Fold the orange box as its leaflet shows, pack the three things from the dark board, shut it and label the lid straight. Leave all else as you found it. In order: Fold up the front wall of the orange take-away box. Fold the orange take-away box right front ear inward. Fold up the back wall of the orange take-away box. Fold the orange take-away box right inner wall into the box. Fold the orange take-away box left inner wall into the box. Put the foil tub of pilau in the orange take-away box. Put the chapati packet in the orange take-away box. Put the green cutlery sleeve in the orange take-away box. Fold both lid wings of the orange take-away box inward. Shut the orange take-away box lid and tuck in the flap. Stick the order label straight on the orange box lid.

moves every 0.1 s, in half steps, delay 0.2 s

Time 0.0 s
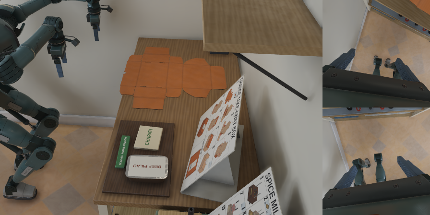C539 R389699561500600500510500401110e364654490 L411711666500600499510499401110e348667707

hold
B503499500
B510496499
B520492498
B530488498
B539485497
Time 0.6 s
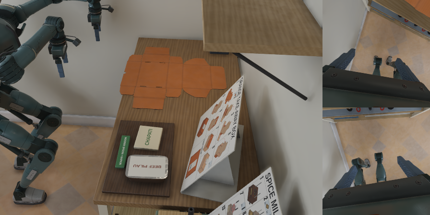C539 R393699559500600500510500401110e368654489 L415711664500600499510499401110e353667706

B546482496
B552479495
B557477495
B562476495
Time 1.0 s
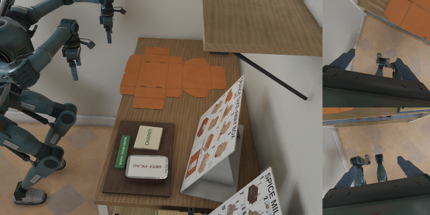C539 R413699552500600500509500400110e386654482 L435711657500600499509499400110e374667699

B563475495
B564475495
B562475495
B559477495
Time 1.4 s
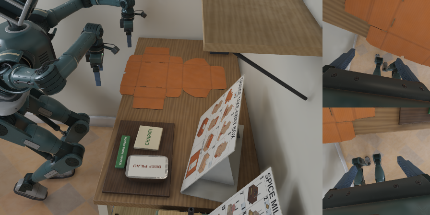C539 R440699542500600500507500400110e413654473 L464711647500600499507499400110e403667690

B554479496
B548481496
B542483497
B533487497
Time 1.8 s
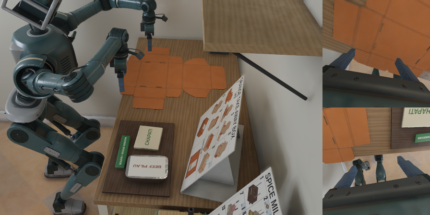C539 R464699533499600500506500400110e436654464 L490711637499600499506499400110e429667681

B524491498
B514495499
hold
hold
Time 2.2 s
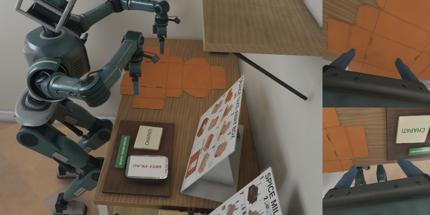C539 R475699529499600500505500400110e446654460 L502711633499600499505499400110e441667677

hold
hold
hold
hold
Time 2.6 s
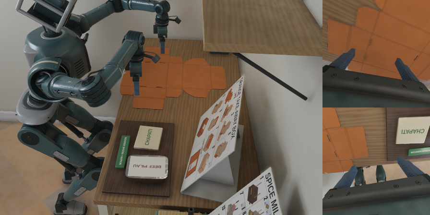C539 R475699529500600500506500400110e446654460 L501711633500600499505499400110e441667677

hold
E504511
E512531
E519550
E520553
hold
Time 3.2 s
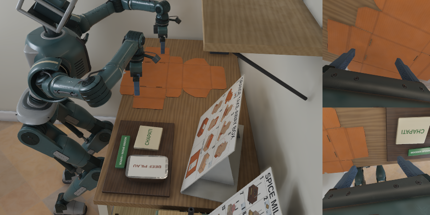C539 R475699529500600500506500400110e446654460 L501711633500600499505499400110e441667677

hold
hold
hold
hold
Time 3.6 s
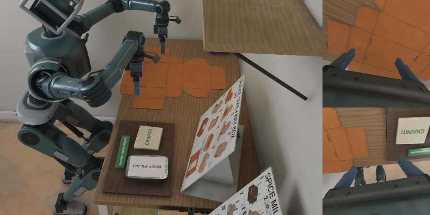C539 R475699529500600500506500400110e446654460 L501711633500600499505499400110e441667677

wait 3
L502500500500502498500
L506502498500506496500
L512504497502510492500
L518506495503516488500
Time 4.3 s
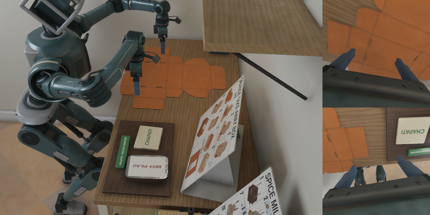C539 R475699529500600500506500400110e446654460 L502711633501600499504499400110e441667677

L524506493503522484500e498494500
L530506492505528480500e496492502
L535504490507536474500e498496502
L539506486509542472500e498498502
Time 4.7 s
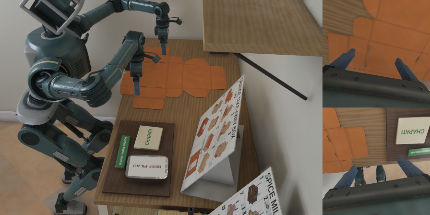C539 R475699529500600500506500400110e446654460 L507712632512599501488503401110e441666677

L543504482512548469500e496494502
L545498476516554467500e496494502
L546492470518560463500e496498504
L544490462522566461500e496496504
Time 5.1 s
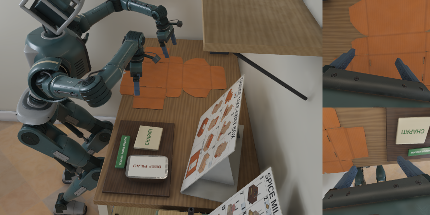C539 R475699529500600500505500400110e446654460 L516713628535594501456517412110e441665677

L540488454526572457500e496494502
L535482444530578456500e496494502
L527478437534580454500e496494502
L521476437539580452500e496496504
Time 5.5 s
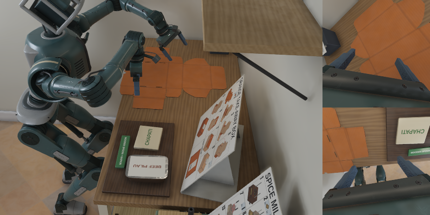C539 R475699529500600500505500400110e446654460 L525710618561579492429549450110e440664677

L519478443543578452500e496500504
L520478455547572452500e496500504
L520478465549568452500
L518476469551566449500
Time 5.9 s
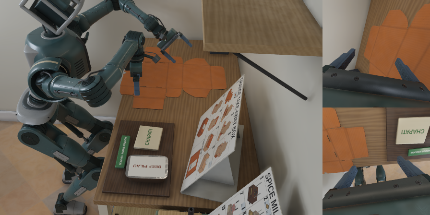C539 R475699529500600500505500400110e446654460 L529706607575562476437577503110e440663678

L516476469555564445500
L512474469559564439500
L504472464562566433500e498504504
L494470462564570425500e498510506
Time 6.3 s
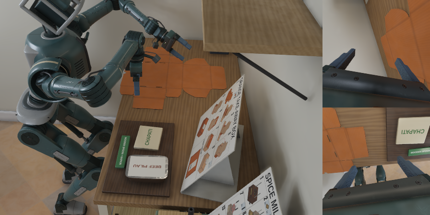C539 R475699529500600500506500400110e446654460 L533700599579542456494578562110e439663678

L479464451564574417500e498504504
L457454436559578415500
L436454427550578419500
L421470432548576424500e502498496
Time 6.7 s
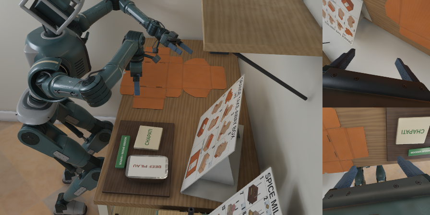C539 R475699529500600500506500400110e446654460 L528692588567523429566526571110e439663678

L417492448550574430500e502496496
L416512466551572437500e502494496
L419532484553570441500e502494496
L426548502555568445500e502494496
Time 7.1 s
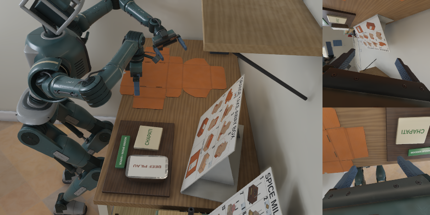C539 R475699529500600500505500400110e446654460 L511689577533527409590464522110e439662678

L437556521555566451500e504496494
L448562537556562455500e504496494
L459564552556556461500e500490496
L473558565556552465500e502490494
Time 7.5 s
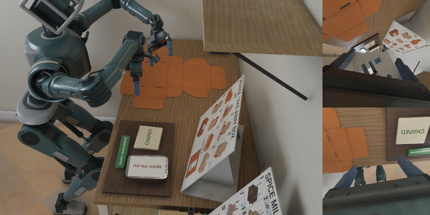C539 R475699529500600500506500400110e446654460 L497701580505556417566436461110e439661677

L484552573554548471500e502494496
L492546578551542475500e502496496
L498536578549538481500e502492494
L504526578547532482500e502494494
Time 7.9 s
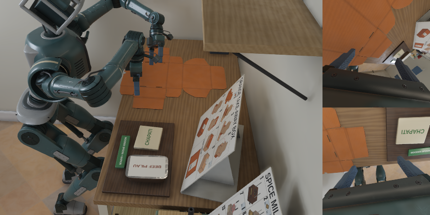C539 R475699529500600500506500400110e446654460 L492712595496583445530448420110e439659676

L508518577545528486500e502496496
L508512573541524490500e502496496
L509506563534520492500e502496496
L509500555530516494500e500496498
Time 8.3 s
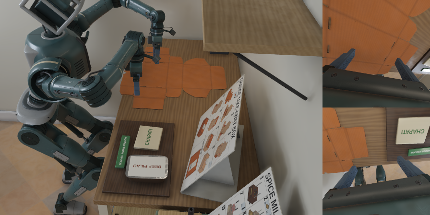C539 R475699529500600500505500400110e446654460 L494717612497597476506476403110e440658676

L508498546526512495500e502498498
L506498538522508495500e502500498
L505498528516506497500
L503498518510504499500
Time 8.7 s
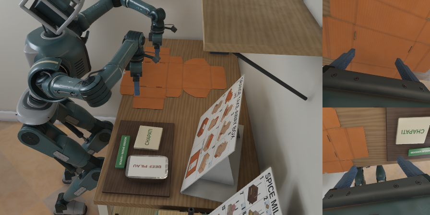C539 R475699529500600500506500400110e446654460 L495716621499600494496494400110e440658675

L502498508
hold
hold
R482520541504510498460 L504520500501500510500
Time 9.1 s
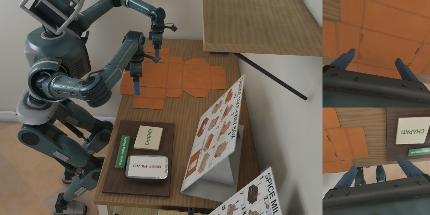C539 R475699529500600500506500400110e446654460 L496716625500600500493500400110e440658675

R462540582508520496460 L510540499503500520500
R455548598510524497460 L514552499501500520500
R453548598512526499460e535490556 L516550499501500514500
R453546598512526497460 L518548501
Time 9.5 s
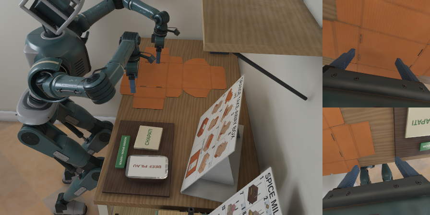C539 R469705542502600504494504400088e452653466 L498723625489599501493500400110e445661671

R455546600512526497460 L518548499500500502500
R455548598512526497460 L516544499
R455548598512526497460 L514538499
R455546600512524497460e527494600 L508526500
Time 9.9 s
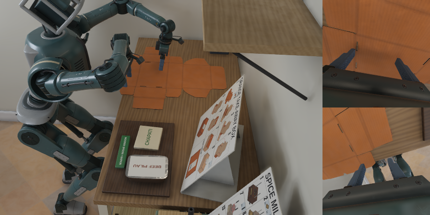C539 R459715563506599512475513404052e459652482 L501733624486599501493500400110e449666668

R455548600512524497460e522498607 L502518500
R457548598512526497466e516502611 L500516500
R457548592512524495500 L500514500
R471546565510518493500 L500512500
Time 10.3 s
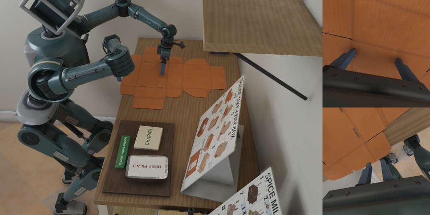C539 R449726584511598518459521411016e464651505 L502738624486599501493500400110e450668667

R486542535509510490500
R497538514507506488500 L500514500
R498538508505504486500 L498516500500498500500
R500538506503504486500 L492516496500494500500
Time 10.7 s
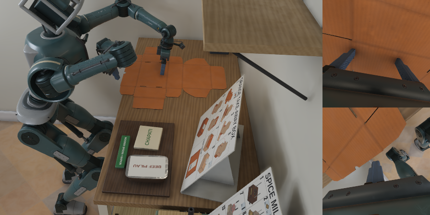C539 R444735593520595522452529417000e464653518 L502738624486599501493500400109e450668667

R500538504503504486500 L484516491500488502500
R500536504505502486500 L481516487500484504500
R500532504505502486500 L479516487500484504500
R500520502 L482516491
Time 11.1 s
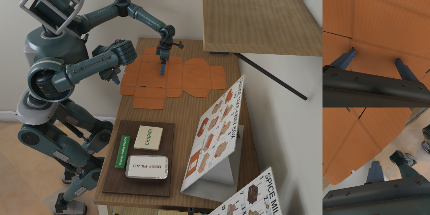C539 R444743594530592524454537419000e464656526 L501738623488599500500500400109e449668668

hold
R502500500
hold
hold
hold
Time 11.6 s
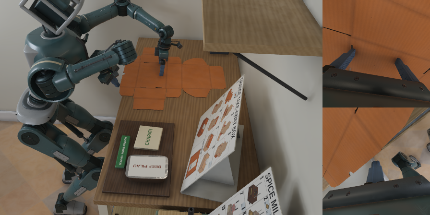C539 R444745595533591525455539420000e464657528 L499738622488599499503500400109e449668669

R513502515500508500500 L492518500
R523500525500514500500
R515494521 L492520500
R504482508
R502466500498496498500
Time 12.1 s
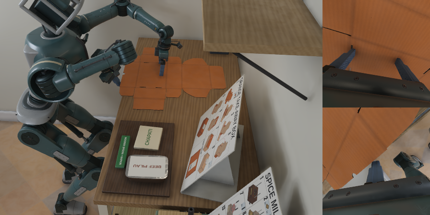C539 R446745598535591523450539423000e464658530 L499738622488599499503500400109e449668669

R508452498494488496500e489460487
R518442499488474491500
R530436500485462487500
R550440501481454483500
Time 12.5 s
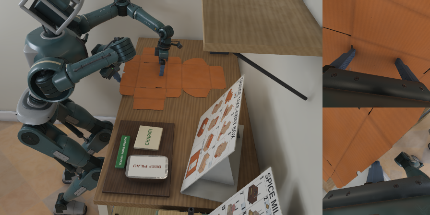C539 R447739598535591523453538420000e462653529 L499738622488599499503500400109e449668669

R566446501481452483500
R578458496485462487500
R579470490490476491500
R581488488
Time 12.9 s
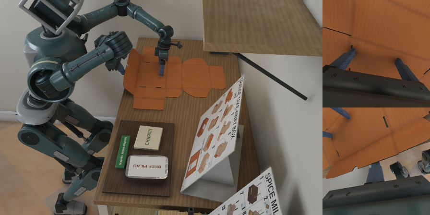C539 R456725597537590522488528405000e460644519 L499738622488599499503500400109e449668669

R581504492
R570518496
R556530497
R542538496
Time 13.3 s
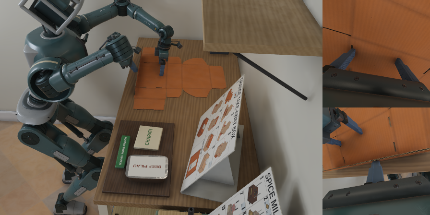C539 R472723596538590522496526404000e463647513 L500738622488599499504500400109e449668669

R532544498
R524548497e508522506
R522554497
R518552497
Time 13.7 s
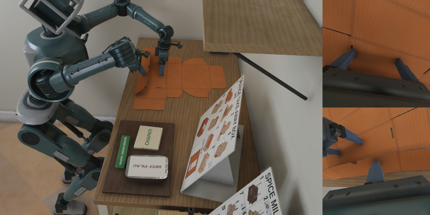C539 R480729595539589523496527404000e464651513 L500738622489599499504500400109e449668669

hold
hold
hold
hold
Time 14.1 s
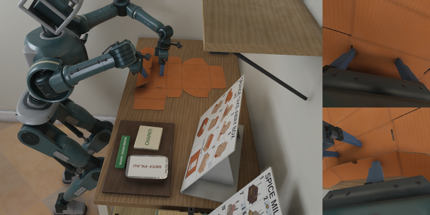C539 R481731595541588523496527404000e464652514 L499738622489599499504500400110e449668669

R506532498
hold
hold
hold
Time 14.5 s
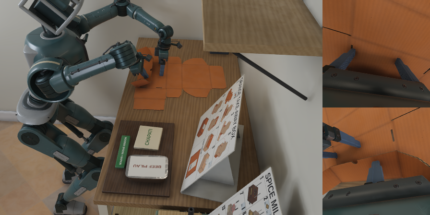C539 R482733595540589523496527404000e465653514 L499738622488599499504500400110e449668669

hold
hold
hold
R478482503
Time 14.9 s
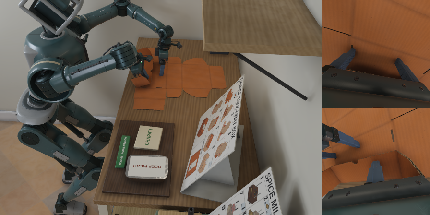C539 R482733595540589523496527404000e465653514 L499738622488599499504500400110e449668669

R450448503498498504500
R420450494493496512500
R405480475487496521500
R408520451476494531500
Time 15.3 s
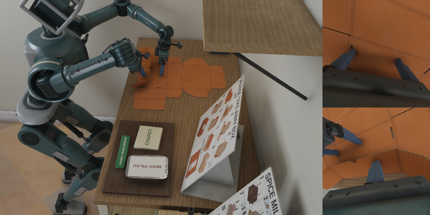C539 R475726595538590522496525403000e463648513 L499738622488599499504500400110e449668669

R421548432470494536500e509516488
R454556420473496527500e509518478
R488546417479498513500e506512466
R524526429490500499500
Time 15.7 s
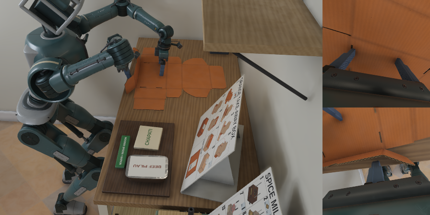C539 R457731584517598507496507400000e463649510 L499738622488599499504500400110e449668669

R549510444498500492500
R566498467510500497500
R573494490518500505500
R571490512519500513500
